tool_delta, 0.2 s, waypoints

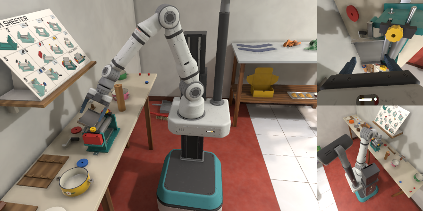R -364 562 890, -49 76 -43, 87 47 -15, 85. Base. Camera 713, -3 51 86, 100 6 0

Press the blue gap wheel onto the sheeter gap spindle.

R510499488497503503460
